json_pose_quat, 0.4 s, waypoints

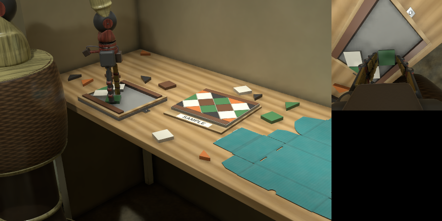R 376 -56 43, 0 0 -100, -54 -84 0, 61. Base. Camera -207 -1513 709, 44 79 -43, 86 -50 -5
{"arm": {"position": [0.376, -0.056, 0.043], "rotation": [0.001, 0.960, -0.280, -0.001], "gripper": 0.061}, "base": [0.000, 0.000, 0.000]}

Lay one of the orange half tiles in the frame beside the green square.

{"arm": {"position": [0.374, -0.022, 0.076], "rotation": [-0.002, 0.960, -0.281, 0.001], "gripper": 0.045}, "base": [0.001, 0.000, 0.000]}
